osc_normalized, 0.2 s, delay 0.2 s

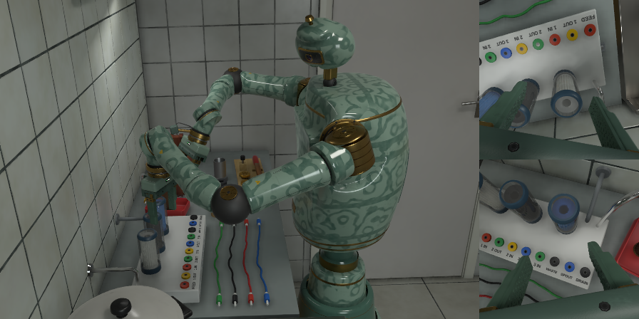R 494 -109 235, 43 22 -87, 48 -88 1, 70. L 532 119 232, 1 -1 -100, 49 87 -1, 78. Base. Camera 354 1298 896, -3 -92 -40, -100 4 -3

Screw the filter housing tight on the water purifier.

done
